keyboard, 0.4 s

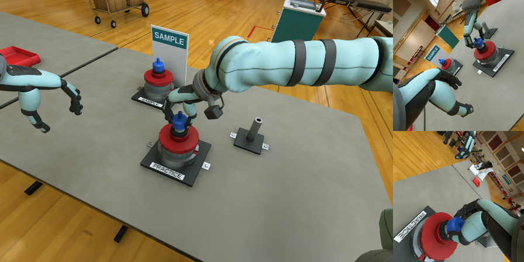R -10 313 335, -1 100 2, -89 -1 45, 30, tips 12 18 104, 19 60 105, 2 63 105. L -229 256 261, 0 100 0, -47 0 -88, 48, tips 13 -9 105, 18 -69 106, 4 -69 105. Base. Head -24 32. Camera 1258, 7 71 70, 99 -10 0

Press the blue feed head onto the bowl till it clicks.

R> f12 x16 thumb 1 -2 3 index 0 2 2 middle 0 0 1
